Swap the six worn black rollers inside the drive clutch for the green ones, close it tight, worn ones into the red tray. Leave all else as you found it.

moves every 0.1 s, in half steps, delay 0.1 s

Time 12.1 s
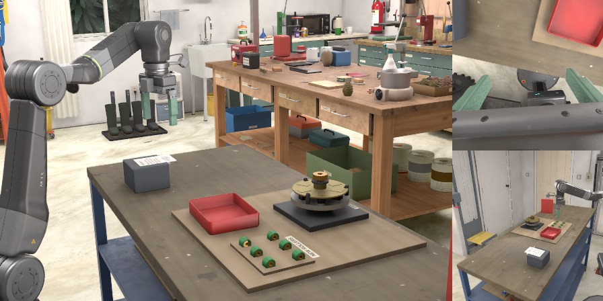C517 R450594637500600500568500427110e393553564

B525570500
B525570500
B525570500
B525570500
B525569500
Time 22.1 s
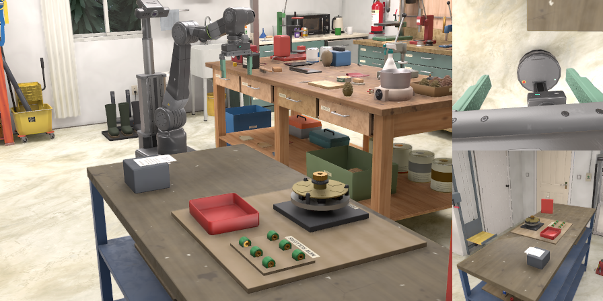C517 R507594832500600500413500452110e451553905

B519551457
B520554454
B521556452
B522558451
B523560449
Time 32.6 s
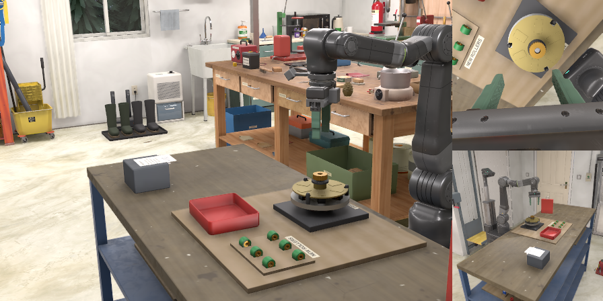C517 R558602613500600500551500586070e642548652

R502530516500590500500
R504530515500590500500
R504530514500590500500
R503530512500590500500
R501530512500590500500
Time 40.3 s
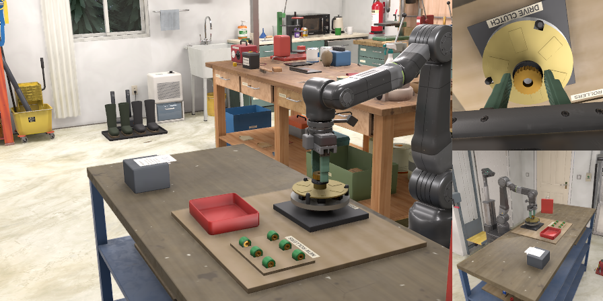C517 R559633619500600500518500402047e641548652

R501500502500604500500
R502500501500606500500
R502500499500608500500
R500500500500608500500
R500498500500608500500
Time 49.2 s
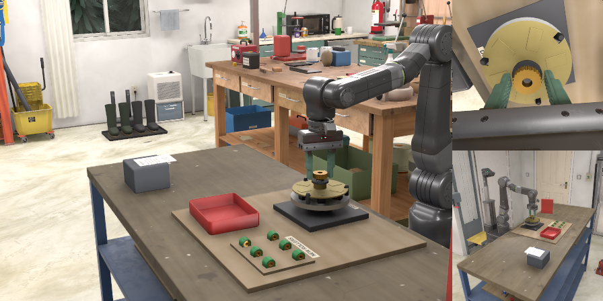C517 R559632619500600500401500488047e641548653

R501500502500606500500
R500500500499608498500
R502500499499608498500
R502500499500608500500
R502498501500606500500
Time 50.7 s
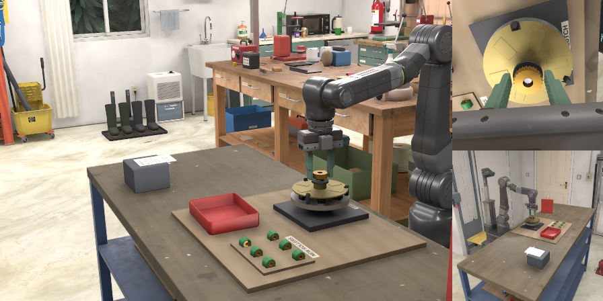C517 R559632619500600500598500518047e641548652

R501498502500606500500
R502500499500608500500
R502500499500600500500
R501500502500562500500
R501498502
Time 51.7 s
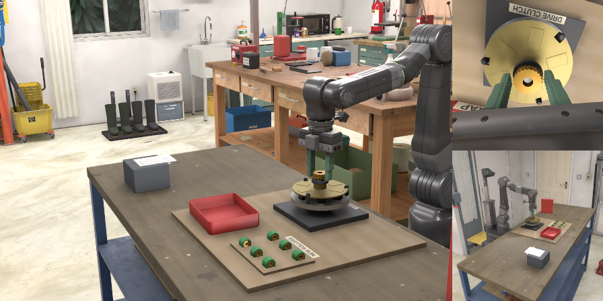C517 R559632619500600500568500427047e641548653

R502498499500500500460
R501498502500500500490
R501498502500496500490
R501498502500484500490
R501496502500464500500
R501496502500434500500
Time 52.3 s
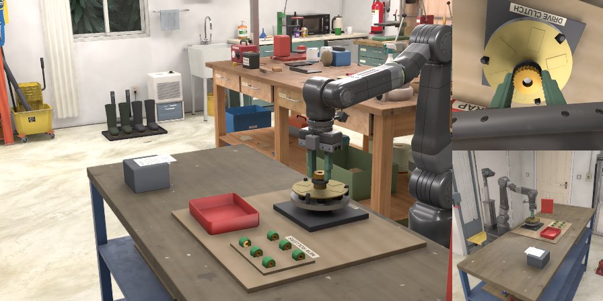C517 R559632619500600500572500431039e641548653

R501496502500406500500
R501496502500394500500
R501496502500394500500
R501496502500394500500
R501498502500392500500
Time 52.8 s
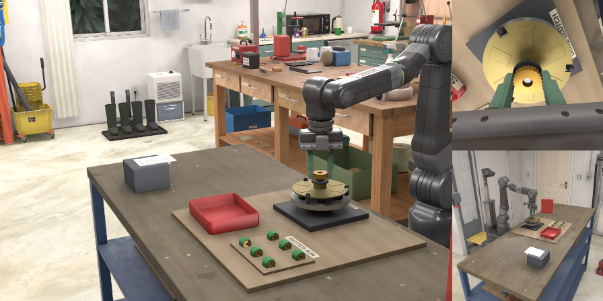C517 R559632619500600500600500508039e641548652

R501498502500392500500
R501498502500392500500
R501498502500392500500
R501498502500392500500
R499498502500392500500
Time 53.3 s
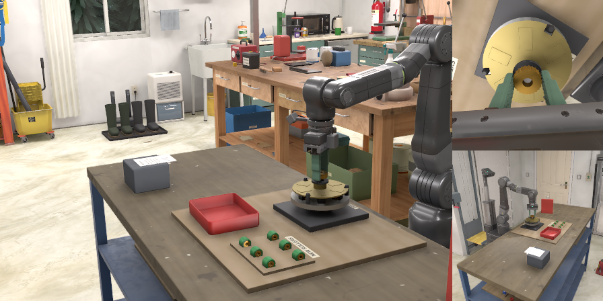C517 R559632619500600500544500590039e641548652

R499498502500394500500
R499498502498394501500
R501498502500392500500
R501498502500392500500
R501498502500392500500
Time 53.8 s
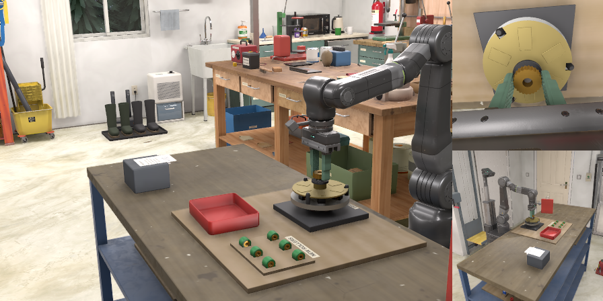C517 R559632619500600501446500584039e641548652

R501498502500392500500
R501498502500394500500
R501498502500394500500
R501498502500392500500
R501498502500392500500
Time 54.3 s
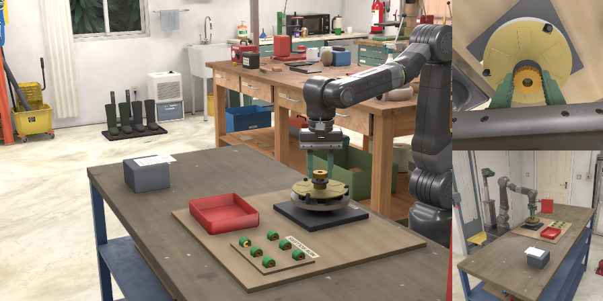C517 R559632619500600500400500497039e641548653

R501500502500392500500
R501500502500392500500
R501500502500392500500
R501500502500392500500
R501500502500394500500
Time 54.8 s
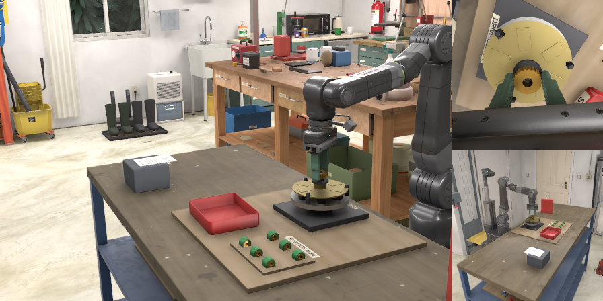C517 R559632619500600500452500413039e641548653

R501500502500394500500
R501500502500400500500
R501500502500438500500
R501500502500478500500
hold
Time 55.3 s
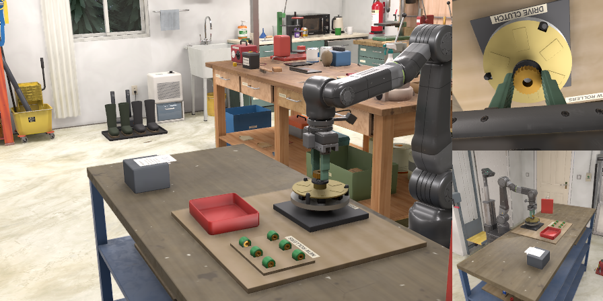C517 R559632619500600500536500407039e641548653

hold
R501500502500500500510
R501500502500500500508
hold
hold
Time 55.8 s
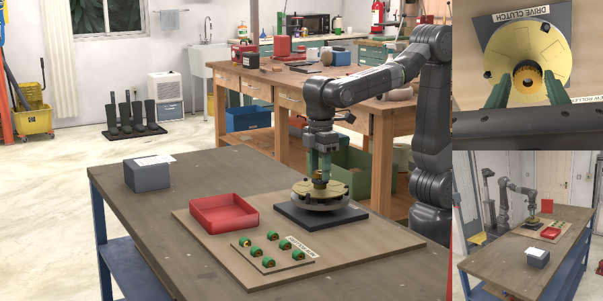C517 R559632619500600500538500407049e641548653

R500500500500504500500
R502498499500516500500
R502498499500536500500
R501498502500566500500
R501500502500594500500
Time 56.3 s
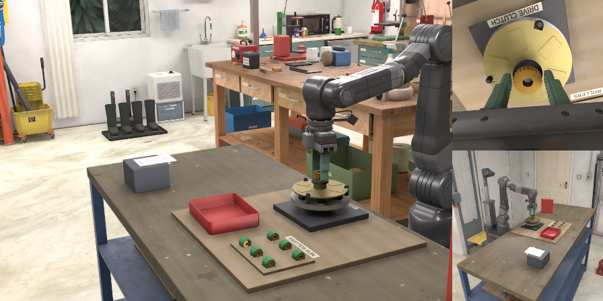C517 R559632619500600500518500402047e641548653

R500500500500606500500
R502500499500606500500
R502498501500606500500
R502498501500608500500
R500500500500608500500
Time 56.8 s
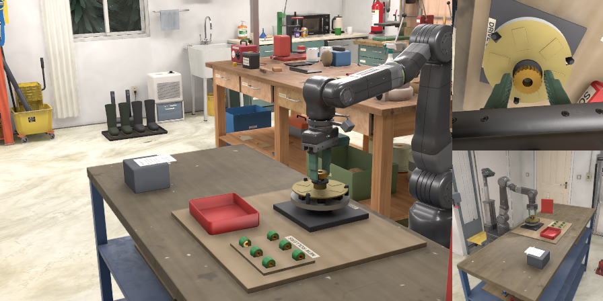C517 R559632619500600500427500432047e641548653

R500500500500608500500
R501500502500608500500
R502498501500606500500
R502498499500606500500
R500500500500608500500
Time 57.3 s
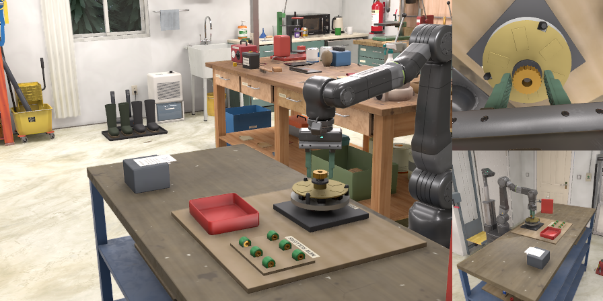C517 R559632619500600500404500528047e642548653

R501500502499608498500
R501500502499608498500
R502500499500606500500
R502498499500606500500
R502498501500608500500
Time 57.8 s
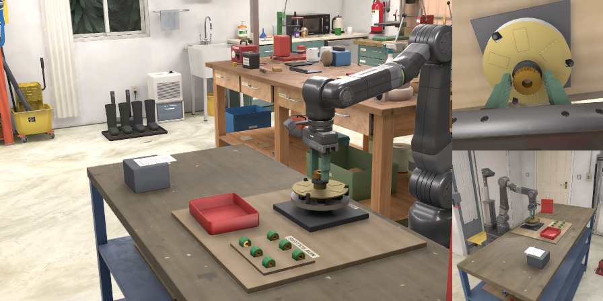C517 R559632619500600500474500597047e641548652

R501500502500608500500
R500500500500608500500
R500500500500608500500
R502498501500606500500
R502498501500606500500
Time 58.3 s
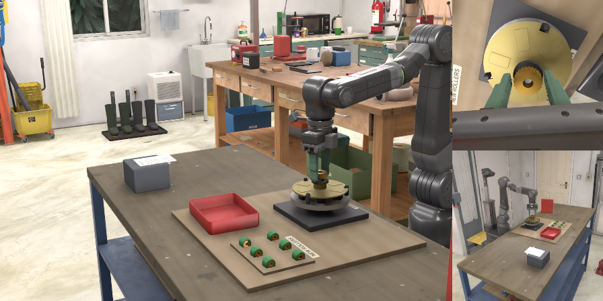C517 R559632619500600500570500571047e641548652

R502500501500608500500
R500500500500608500500
R500500500500606500500
R500500500500606500500
R502498501500608500500
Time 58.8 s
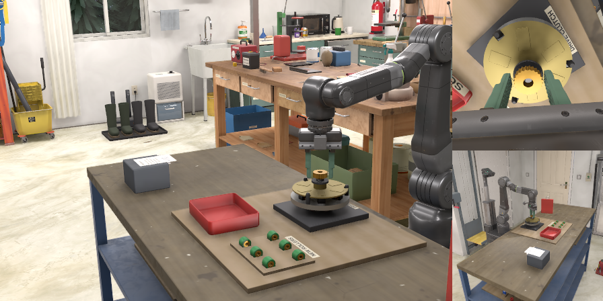C517 R559632619500600500597500477047e641548652

R502498501500600500500
R501500502500562500500
R500500500
hold
R502498499500500500460
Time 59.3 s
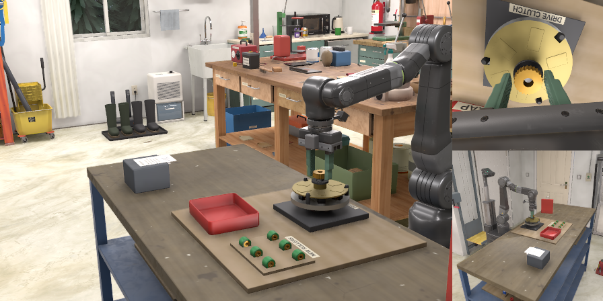C517 R559632619500600500569500427047e641548652

R502498501500500500460
R501500502501500502460
hold
hold
R501498502500500500490
R501498502500496500490
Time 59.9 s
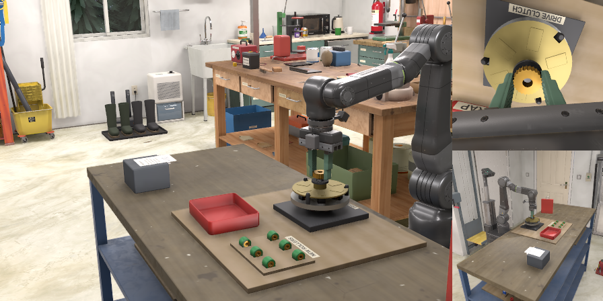C517 R559632619500600500568500427038e641548653

R501494502500484500490
R501490502500464500500
R501490502500434500500
R501490502500406500500
R501490502500394500500
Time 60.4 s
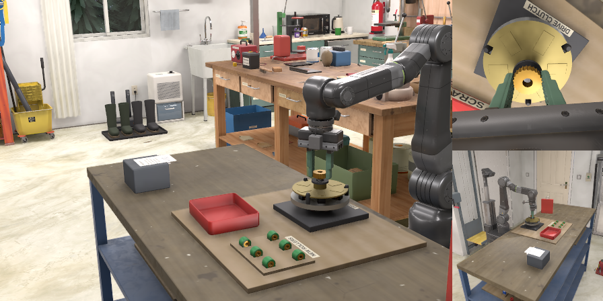C517 R559632619500600500591500458038e642548653

R501490502500394500500
R501490502500394500500
R501490502500392500500
R501490502500392500500
R501490502500392500500
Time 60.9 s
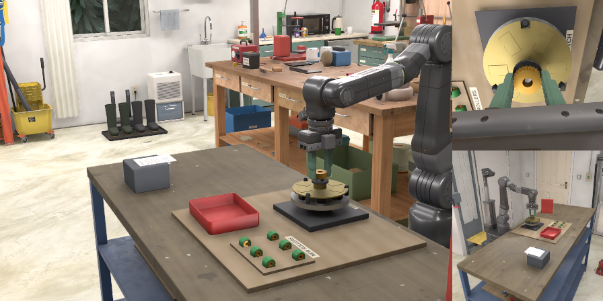C517 R559632619500600500583500556038e641548653

R501490502500392500500
R501490502500392500500
R501490502500392500500
R501492502500392500500
R501492502500394500500
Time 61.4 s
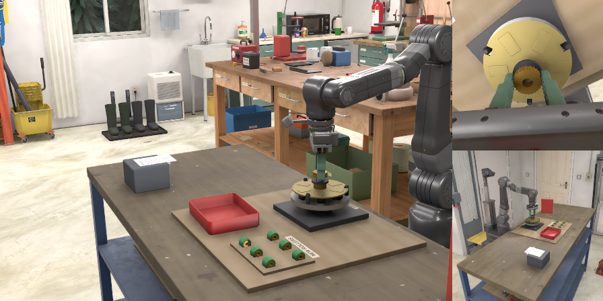C517 R559632619500600500494500600038e641548653

R501492502500394500500
R501492502500392500500
R501492502500392500500
R501492502498392501500
R501492502498392501500
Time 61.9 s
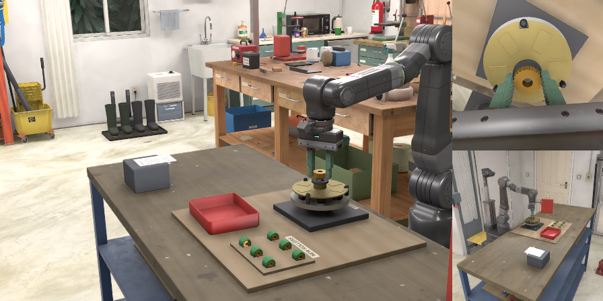C517 R559632619500600500411500546038e641548653

R501492502500392500500
R501492502500392500500
R501492502500394500500
R501492502500394500500
R501492502500392500500
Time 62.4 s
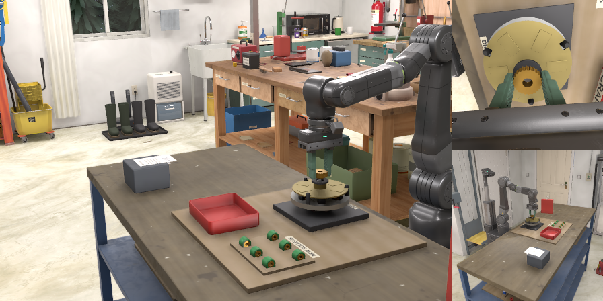C517 R559632619500600500414500448038e642548653

R501492502500392500500
R501492502500392500500
R501492502500392500500
R501492502500392500500
R501494502500400500500
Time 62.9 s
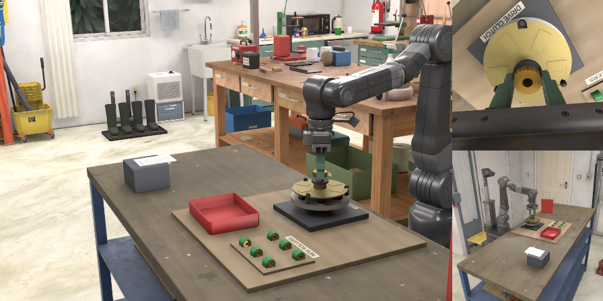C517 R559632619500600500501500400038e642548653

R501494502500438500500
hold
hold
hold
R501494502500500500510
R501494502500500500509
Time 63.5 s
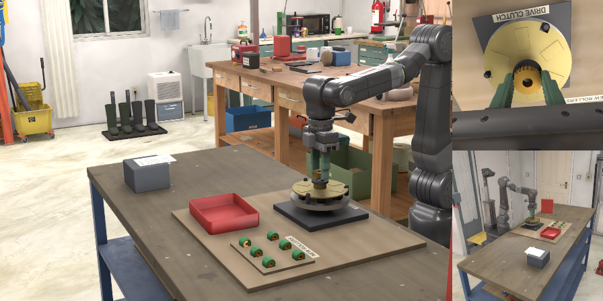C517 R559632619500600500538500407038e641548653

hold
hold
hold
hold
R502502499500510500500
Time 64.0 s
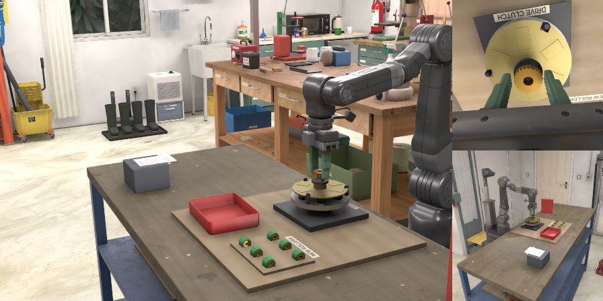C517 R559631619500600500538500408047e642548653

R502504499500526500500
R502504501500550500500
R501502502500580500500
R501500502500600500500
R500500500500604500500
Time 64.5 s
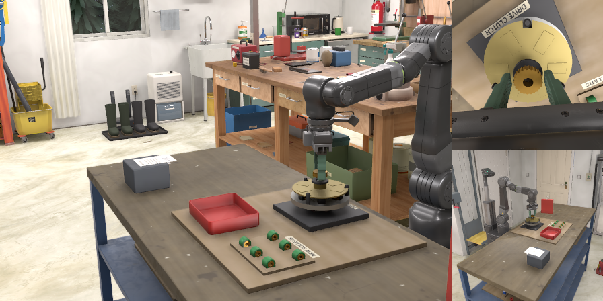C517 R559632619500600500490500400047e641548653

R502500499500604500500
R502498499500606500500
R502498501500606500500
R501500502500606500500
R501500502500606500500
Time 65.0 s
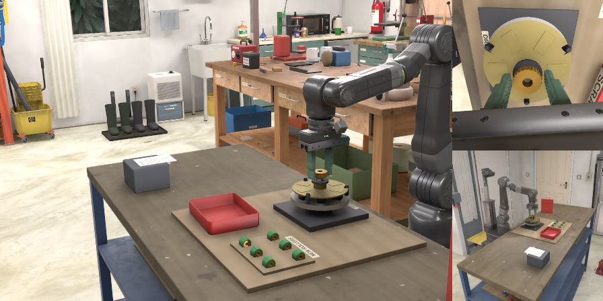C517 R559632619500600500410500455047e642548653

R500498500500604500500
R502498499500604500500
R502500499500606500500
R501500502500606500500
R501500502500606500500
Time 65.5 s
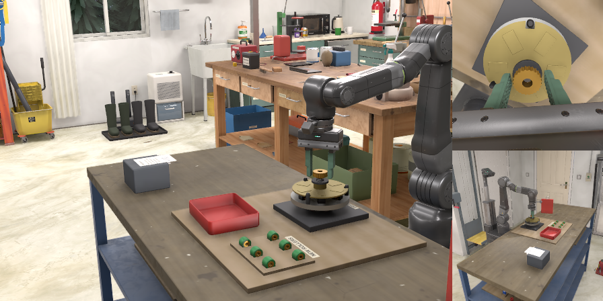C517 R559632619500600500415500552047e641548653

R502498501500606500500
R502498499500604500500
R500498500500604500500
R500500500498606501500
R502500501498606501500
